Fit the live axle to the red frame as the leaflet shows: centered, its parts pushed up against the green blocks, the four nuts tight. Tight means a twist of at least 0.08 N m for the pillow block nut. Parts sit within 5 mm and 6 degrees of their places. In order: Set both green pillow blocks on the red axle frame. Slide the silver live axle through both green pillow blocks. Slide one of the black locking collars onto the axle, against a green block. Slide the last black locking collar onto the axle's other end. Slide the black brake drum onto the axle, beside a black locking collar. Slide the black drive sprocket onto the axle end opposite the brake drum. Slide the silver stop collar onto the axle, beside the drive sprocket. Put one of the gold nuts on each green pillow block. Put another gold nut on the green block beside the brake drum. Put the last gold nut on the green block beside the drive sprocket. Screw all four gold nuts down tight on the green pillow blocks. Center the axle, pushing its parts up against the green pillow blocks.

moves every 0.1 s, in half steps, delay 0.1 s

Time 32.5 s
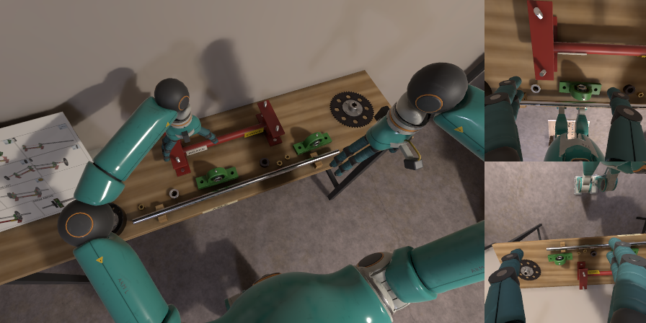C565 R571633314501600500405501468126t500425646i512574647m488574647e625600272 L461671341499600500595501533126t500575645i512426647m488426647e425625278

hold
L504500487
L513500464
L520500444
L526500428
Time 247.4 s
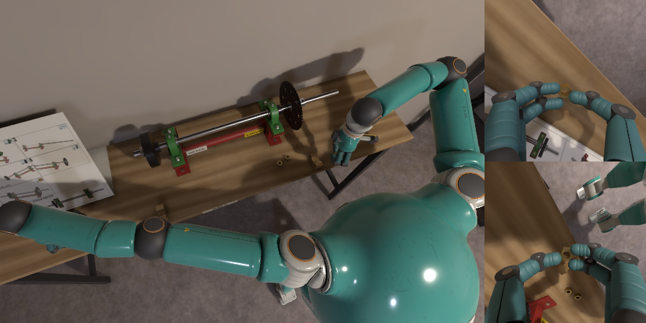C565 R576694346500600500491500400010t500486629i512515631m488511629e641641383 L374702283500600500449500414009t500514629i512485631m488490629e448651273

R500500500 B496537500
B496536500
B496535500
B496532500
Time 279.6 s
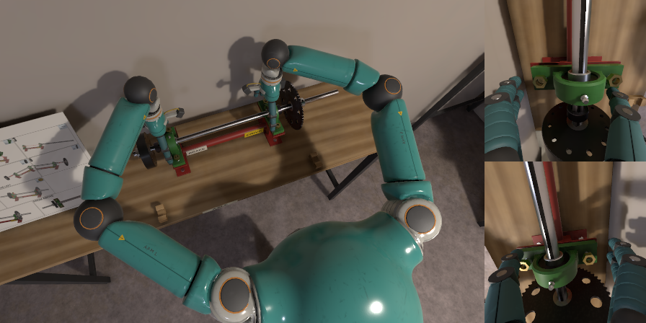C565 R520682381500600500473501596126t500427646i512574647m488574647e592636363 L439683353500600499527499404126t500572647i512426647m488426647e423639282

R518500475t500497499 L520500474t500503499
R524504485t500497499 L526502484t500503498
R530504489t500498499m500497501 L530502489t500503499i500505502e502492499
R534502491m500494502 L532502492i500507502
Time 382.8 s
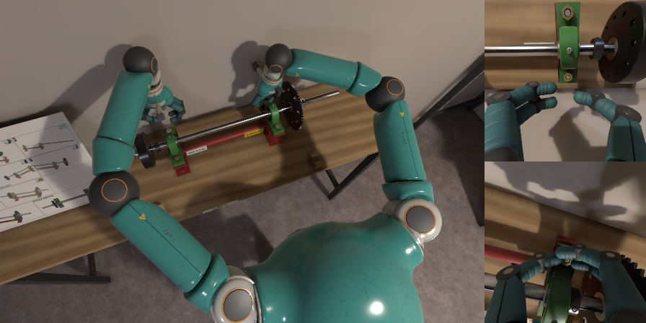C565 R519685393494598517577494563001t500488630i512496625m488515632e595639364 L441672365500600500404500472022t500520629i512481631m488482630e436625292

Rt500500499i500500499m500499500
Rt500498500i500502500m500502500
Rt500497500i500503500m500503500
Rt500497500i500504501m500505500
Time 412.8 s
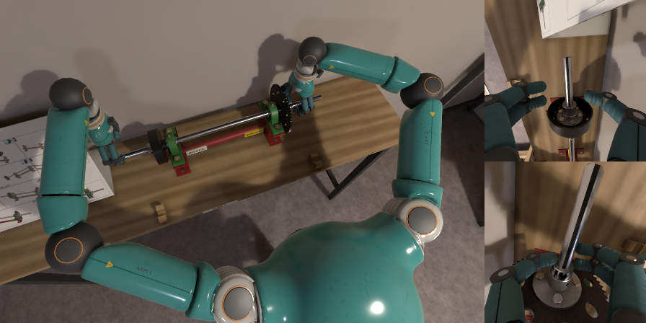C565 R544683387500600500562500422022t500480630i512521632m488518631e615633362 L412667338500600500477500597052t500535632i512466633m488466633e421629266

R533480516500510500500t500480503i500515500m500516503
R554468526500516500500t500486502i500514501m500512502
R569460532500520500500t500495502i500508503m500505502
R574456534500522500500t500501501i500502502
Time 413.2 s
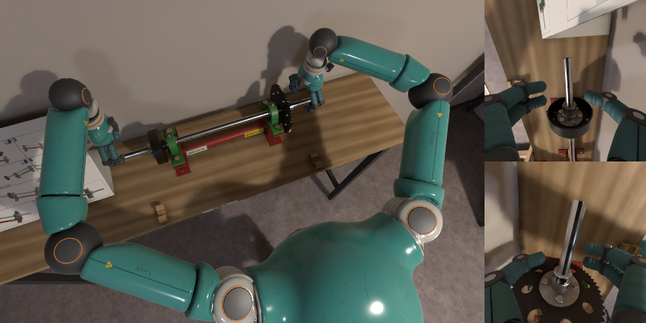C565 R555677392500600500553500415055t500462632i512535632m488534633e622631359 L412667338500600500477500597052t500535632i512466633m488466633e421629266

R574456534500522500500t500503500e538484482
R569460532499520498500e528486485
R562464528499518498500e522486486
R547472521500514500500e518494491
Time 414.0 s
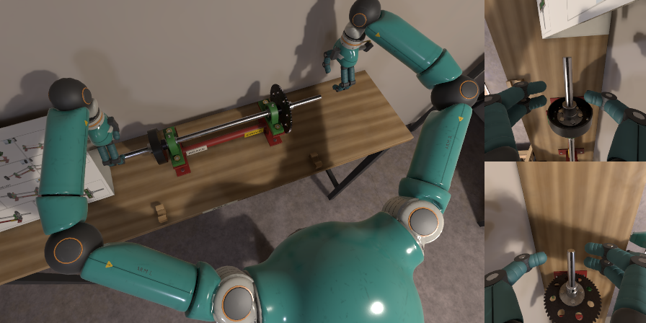C565 R574666401500600500536500407052t500465632i512534633m488534633e630628355 L412667338500600500477500597052t500535632i512466633m488466633e421629266

hold
hold
R487506493500494500500t500508497i500491497m500491497
R473512487500488500500t500512497i500488497m500488497
R459518481500484500500i500489498m500489498
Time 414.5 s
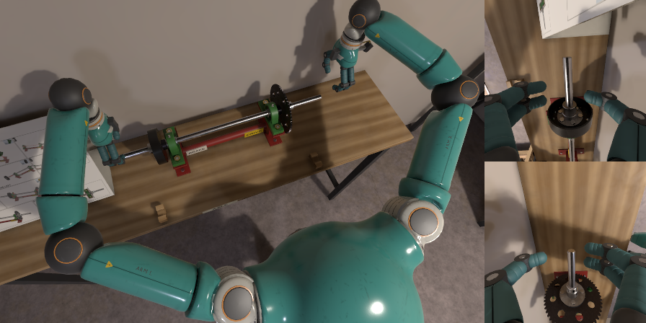C565 R573666400500600500537500407049t500467632i512533633m488533633e630628355 L412667338500600500477500597052t500535632i512466633m488466633e421629266

R449522477500482500500t500508499
R443526473500478500500t500506500i500495500m500495500
R440526472500476500500t500503501i500495500m500495500
R446524474500478500500t500501500
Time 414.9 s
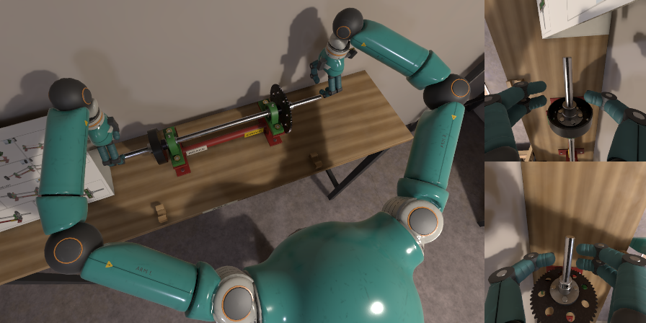C565 R563671395500600500549500413026t500479629i512522631m488522631e626629357 L412667338500600500477500597052t500535632i512466633m488466633e421629266

R454520477498482501500t500497500i500499500m500499500
R466516482498486501500t500501498i500497498m500497498
R477514490500490500500t500501500i500499500m500499500
R487524496t500503499i500497499m500497499
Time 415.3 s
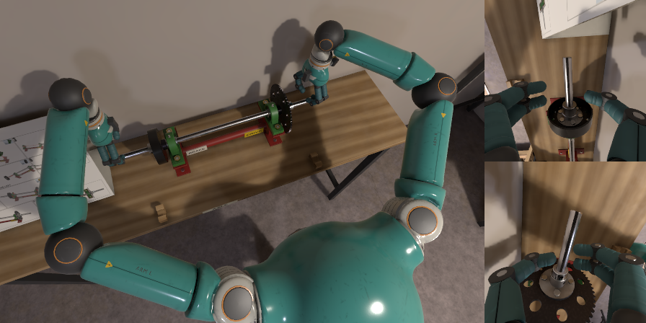C565 R552676390500600500561500421022t500479629i512518630m488518630e619631360 L412667338500600500477500597052t500535632i512466633m488466633e421629266

R495534498t500505498i500495499m500496499e503506501
R495536498t500500501i500501501m500501501
R491528496t500499501i500502501m500502501
R482524496i500504504
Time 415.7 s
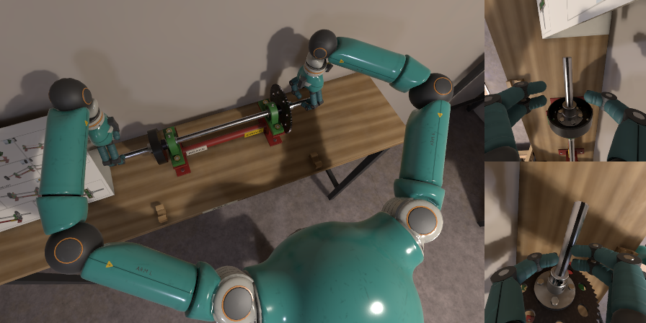C565 R551680389500600500562500422015t500483628i512515627m488515630e619632360 L412667338500600500477500597052t500535632i512466633m488466633e421629267

R478520496i500505506
R476516497i500505508
R478516498i500504508
R483506498i500501504
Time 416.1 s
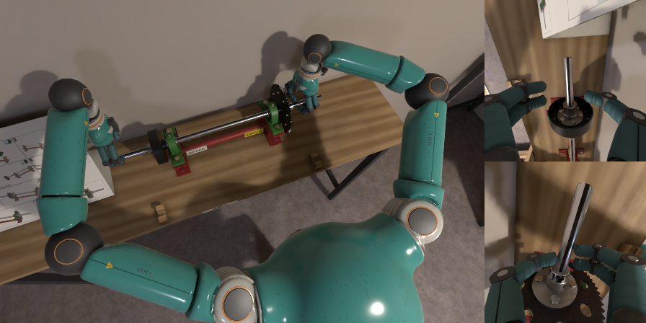C565 R547683388501600500562500422021t500481629i512520630m488518631e617632361 L412667337500600500477500597052t500535632i512466633m488466633e421629266

R486498494i500498501
R489498497i500497500
Ri500496499
Ri500496498
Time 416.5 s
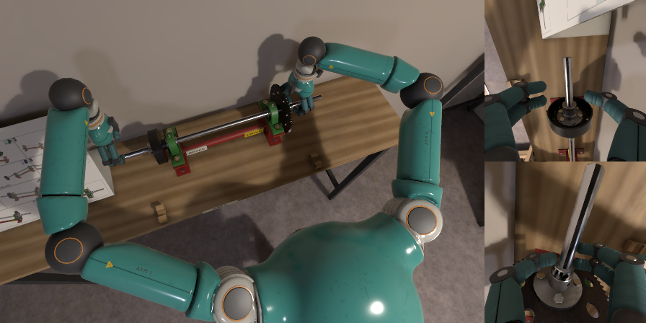C565 R544684387500600500562500422023t500480629i512522634m488519631e614633362 L412667338500600500477500597052t500535632i512466633m488466633e421629267

Rt500501500i500495497
R500498500t500496500i500499496m500504499
R514490506500504500500t500486500i500509496m500514499
R535478515500510500500t500481503i500514499m500519502
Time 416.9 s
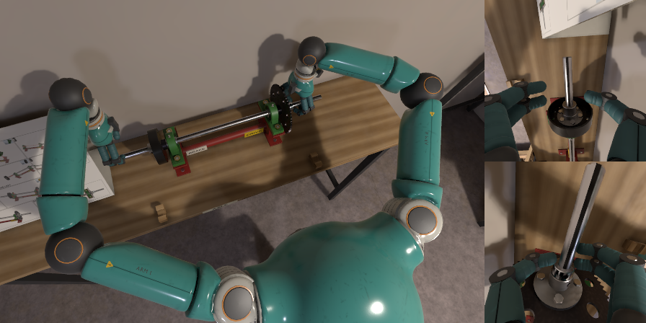C565 R545683388500600500561500421030t500476630i512523631m488523630e615633361 L412667338500600500477500597052t500535632i512466633m488466633e421629266

R556466525500516500500t500486503i500515501m500513503
R568460530500520500500t500495502i500507502m500505502
R574456534500522500500i500501501m500500501
R574456534500522500500t500502500
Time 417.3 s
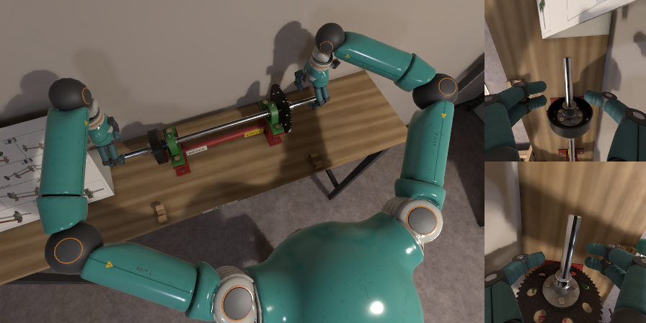C565 R556676393500600500552500414055t500463632i512536633m488535633e622631359 L412667338500600500477500597052t500535632i512466633m488466633e421629266

R570458531500522500500
R562464528499518498500e524486485
R548472522499514498500
R532480513500510500500
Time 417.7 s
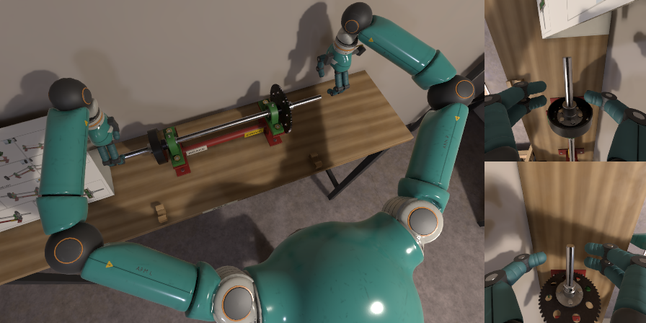C565 R571667399500600500539500408052t500465632i512534633m488534633e629629356 L412667338500600500477500597052t500535632i512466633m488466633e421629266

R517492507
hold
hold
hold
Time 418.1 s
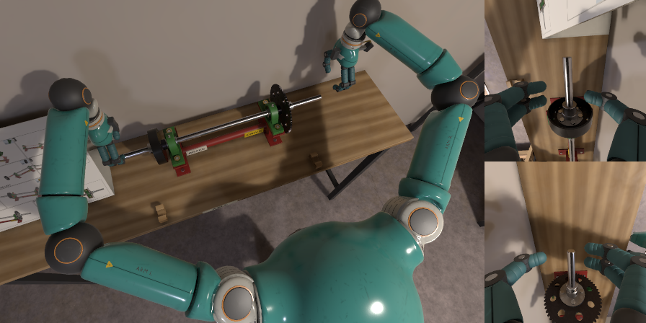C565 R574666401500600500535500406052t500465632i512534633m488534633e630628355 L412667338500600500477500597052t500535632i512466633m488466633e421629266

hold
R487506493500496500500t500504497i500495498m500495497
R473512487500490500500t500512497i500487498m500488497
R458518479500484500500m500488498
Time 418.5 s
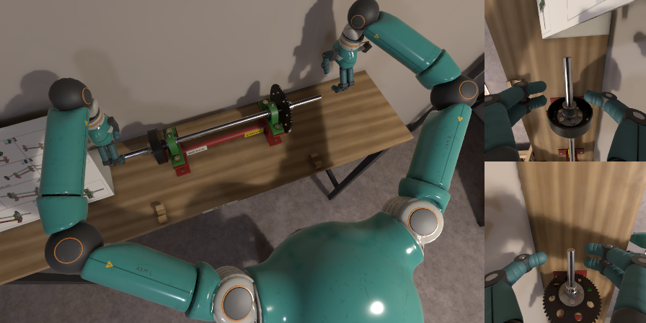C565 R572667400500600500537500407048t500467631i512532632m488532632e630628355 L412667338500600500477500597052t500535632i512466633m488466633e421629266

R449522475500480500500i500489499m500489499
R442524472500476500500t500507500m500495500
R440526472500476500500t500502500i500499500m500498500
R446524474500478500500t500503498i500498498m500498498
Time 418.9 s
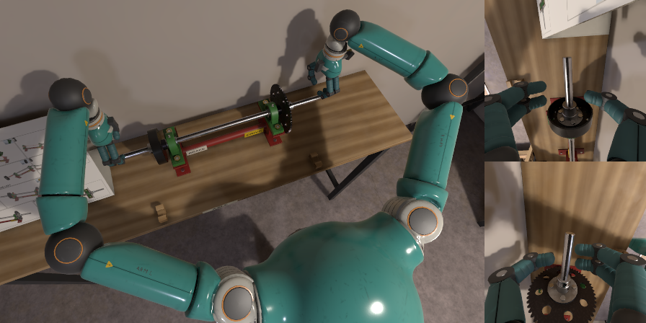C565 R561671394500600500551500414025t500478630i512520631m488521631e626629358 L412667338500600500477500597052t500535632i512466633m488466633e421629267

R454520477500482500500t500499500i500498500m500497500
R466516482500486500500t500501499i500497499m500497499
R476514488500490500500t500508496i500492497m500492497e488498502
R487524493t500502500i500499500m500499500
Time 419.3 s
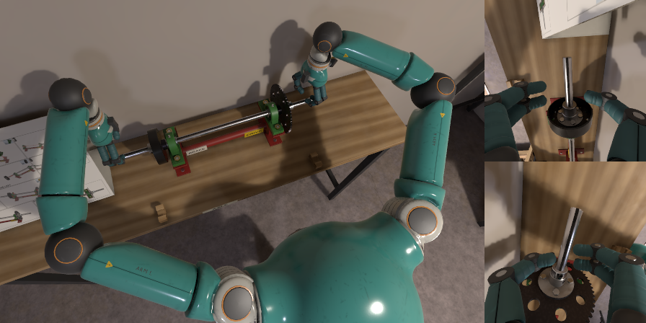C565 R552676390501600500562500421022t500479629i512518630m488518630e620631360 L412667338500600500477500597052t500535632i512466633m488466633e421629267

R496534497t500506498i500495499m500495499
R496536500t500497503i500504502m500503502
R490528498
R482522496i500504504
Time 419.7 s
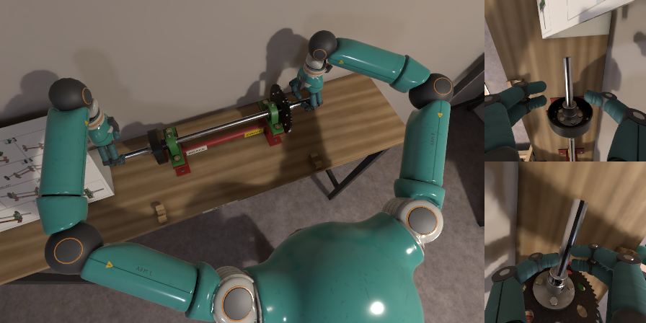C565 R550681389500600500562500422017t500482629i512516626m488516630e619632360 L412667337500600500477500597052t500535632i512466633m488466633e421629267

R478518496i500504506m500502501
R478510496
R483500493i500499501
R483498493
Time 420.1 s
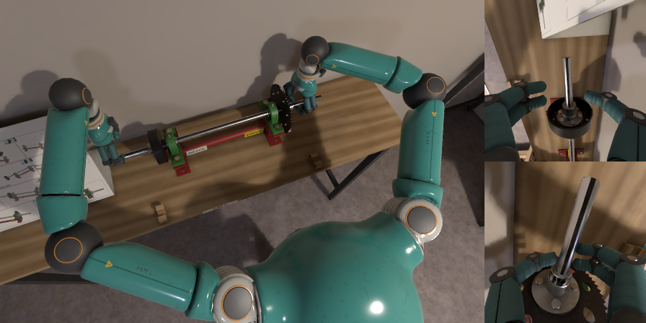C565 R546684388501600500563500422022t500480630i512521632m488518630e617633361 L412667338500600500477500597052t500535632i512466633m488466633e421629266

R484498495i500497500
Ri500497499
hold
Ri500496498
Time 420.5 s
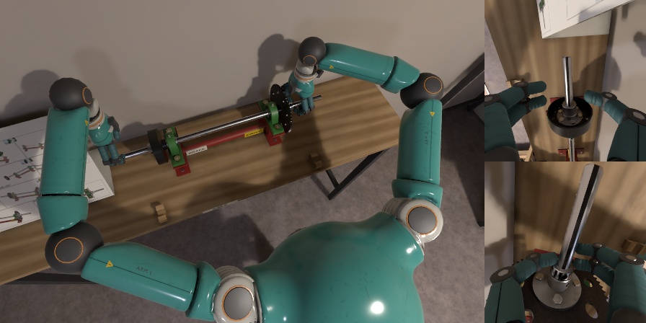C565 R545684387500600500562500422022t500481629i512521632m488518631e615633362 L412667338500600500477500597052t500535632i512466633m488466633e421629267

hold
R497498499t500495500i500500497m500505500
R512490505500504500500t500485501i500510497m500513500
R532480515500510500500t500480502i500515500m500515502
R556468525500516500500i500515502m500512503
R570460531500520500500t500495501i500507502
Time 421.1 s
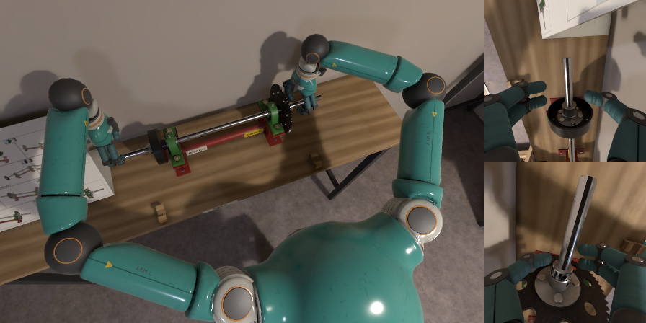C565 R547681388500600500559500420041t500469631i512527630m488528631e617632361 L411667338500600500477500597052t500535632i512466633m488466633e421629266

R575456535500522500500t500501501i500502502
R574456534500522500500t500503501i500499501m500501500e538484482
R569458532500520500500e532484483
R562464528500518500500e525488487
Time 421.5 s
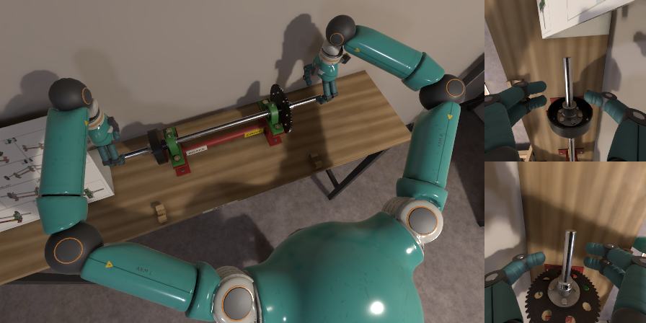C565 R564671396500600500544500410053t500464632i512535633m488534633e628629357 L412667338500600500477500597052t500535632i512466633m488466633e421629266

R548472522499514498500
R532482515499510498500
R515492508
hold
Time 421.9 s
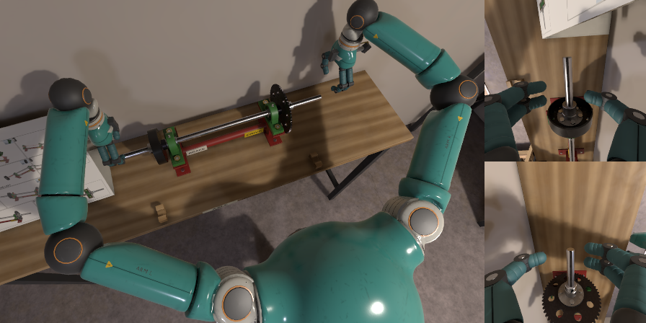C565 R573666400500600499536500407052t500465632i512534633m488534633e630628355 L412667338500600500477500597052t500535632i512466633m488466633e421629266

hold
hold
hold
R487504493500496500500t500509497i500491497m500492497
R473510487500490500500t500512497i500488497m500488497
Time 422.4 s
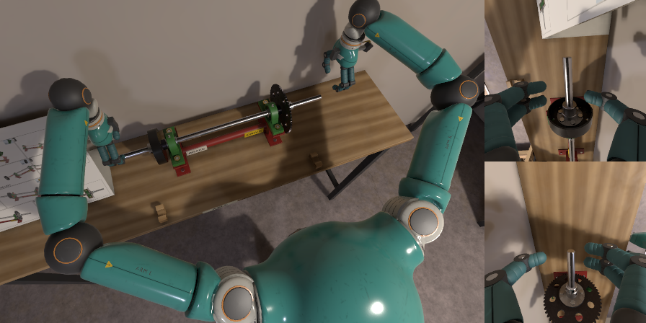C565 R574666401500600500536500407052t500465632i512534633m488534633e630628355 L412667338500600500477500597052t500535632i512466633m488466633e421629266

R459518481500484500500i500489498
R449522477500480500500t500507499m500494499
R443526473500478500500t500506500i500495500m500495500
R440526471501476502500t500504500i500495500m500495500
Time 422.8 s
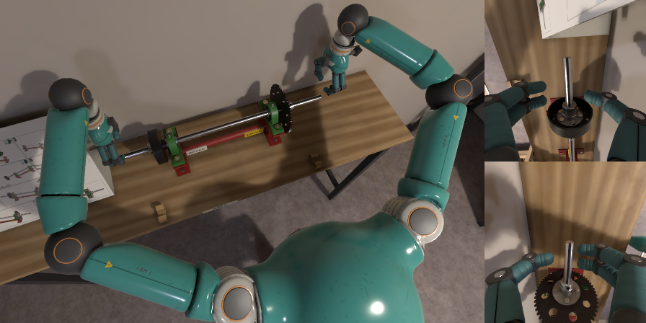C565 R566669397500600500545500411030t500476629i512523631m488523631e627629357 L412667338500600500477500597052t500535632i512466633m488466633e421629266

R445524472501478502500t500502500
R454520477500482500500t500499500i500499500m500499500
R466516482500486500500t500501499i500497499m500497499
R476512488500490500500t500501500i500499500m500499500
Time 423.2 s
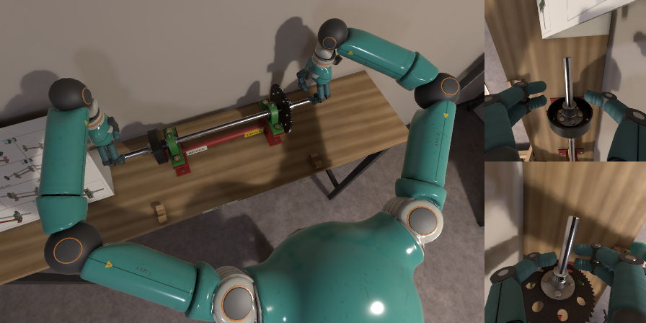C565 R554674391500600500559500419022t500480630i512519631m488519631e621630359 L412667338500600500477500597052t500535632i512466633m488466633e421629266

R488522495t500502499i500497499m500497499
R495534498t500501500i500501500m500500501e503506501
R495536498
R491528496
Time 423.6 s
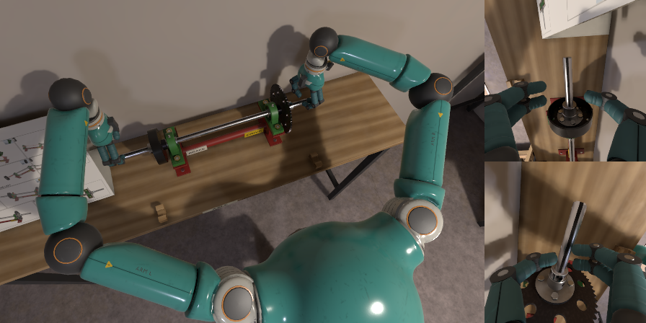C565 R551679389500600500563500422019t500481629i512517630m488517630e619632360 L412667338500600500477500597052t500535632i512466633m488466633e421629266

R485522497m500501500
R480510497i500499501
R479500495
R481498494i500497500
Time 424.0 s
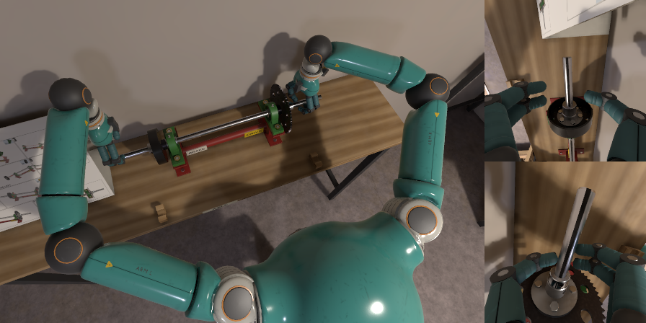C565 R548683388500600500562500422021t500481629i512521631m488518631e618633361 L412667338500600500477500597052t500535632i512466633m488466633e421629266

R483498493i500496499
R484500495i500495498
R489500497
Ri500495498
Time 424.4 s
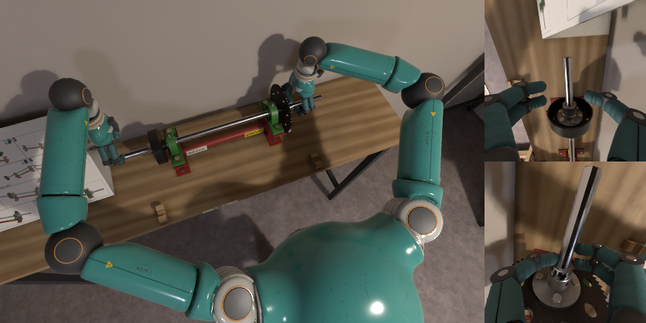C565 R545683387500600500562500422021t500481629i512520632m488518631e615632361 L412667338500600500477500597052t500535632i512466633m488466633e421629267

Rt500499501
Ri500495498
Ri500494498
Ri500494497
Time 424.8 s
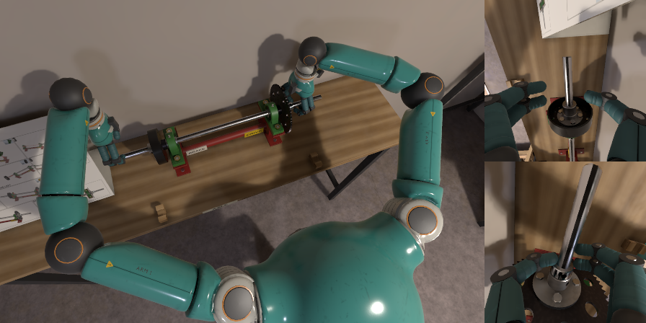C565 R545683387500600500562500421021t500481629i512520632m488518631e615633361 L412667338500600500477500597052t500535632i512466633m488466633e421629267

R497498499t500494500i500498497m500504500
R513490507500502500500t500484501i500508497m500513500
R532480515500508500500t500479503i500514501m500515503
R556470525500516500500t500485502i500516502
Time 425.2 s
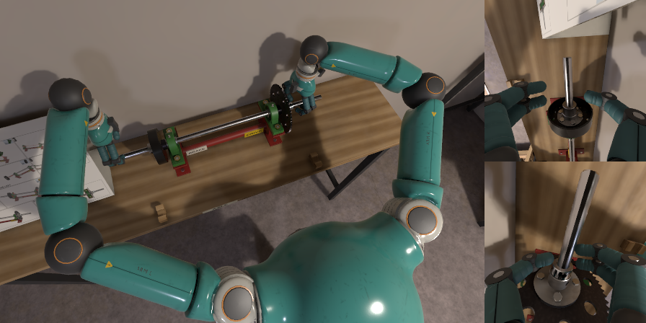C565 R546682388500600500561500421035t500472630i512523629m488525631e616632361 L411667338500600500477500597052t500535632i512466633m488466633e421629266

R569462532500520500500t500495501i500510503
R574456534500522500500t500502500i500503502
R574456534500522500500m500501500
R569460532499522498500
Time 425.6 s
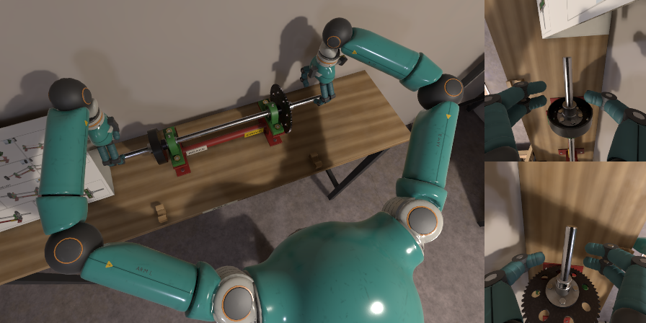C565 R561674394500600500548501412054t500463632i512535633m488533634e624631358 L412667338500600500477500597052t500535632i512466633m488466633e421629266

R562464528499520498500e522486486
R548472522500514500500e517486489
R531480516500508500500
R515492508
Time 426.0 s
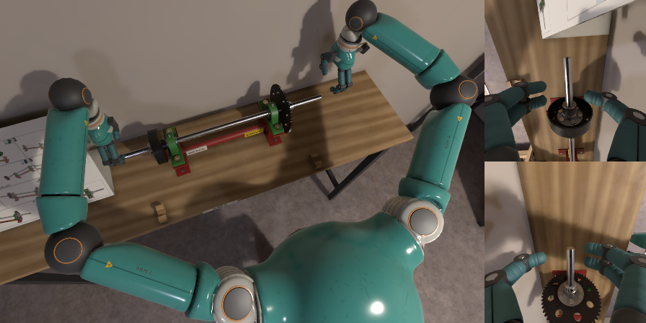C565 R572666400499600500537500407052t500465632i512534633m488534634e630628356 L412667338500600500477500597052t500535632i512466633m488466633e421629266

hold
R500500500
R500500500500502500500
hold
hold
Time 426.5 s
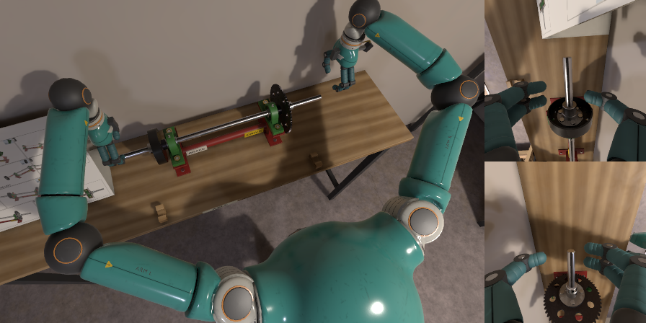C565 R574666401500600500535500406052t500465632i512534633m488534634e630628355 L412667338500600500477500597052t500535632i512466633m488466633e421629266

R498486483500514500500 L511486487500480500500
R495468464500530500500 L522474473500458500500
R491454444500546500500 L530464462500446500500
R488450434497556499500t500498503i500504506m500504505 L533466460499440498500t500501503i500496505m500496506e499484469
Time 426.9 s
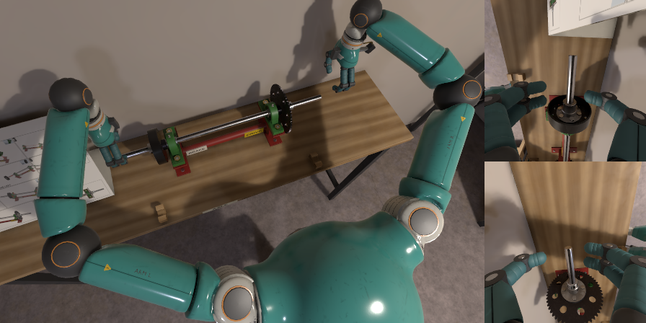C565 R573662396500600500521500402052t500465632i512534633m488534634e632625353 L415663334500600500458500591052t500535632i512466633m488466633e420627262

R480456431497560499500t500493511i500508512m500508512 L537470463499438498500t500507511i500492512m500492512
R471466432497562499500t500489513 L541476467499438498500t500511513
R459478431498562501500i500505507m500504507e492472489 L547482469499438498500i500496507m500496507
R450488431498562501500i500504503m500504503 L551488473499438498500i500496503m500496503
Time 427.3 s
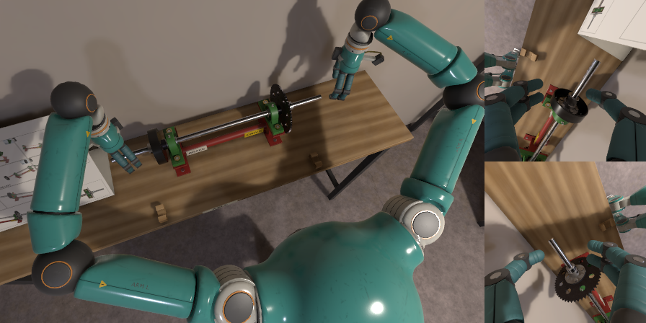C565 R569654383500600500482500402066t500458641i512542643m488542643e633622351 L422658327500600500426500567066t500542641i512458643m488458643e420626257

R444498432497562499500 L555494476499438498500m500497502
R438508433497564499500 L558500481499438498500
R434512433497564499500 L561504482499438498500
R434512435496562502500 L563504483499438498500
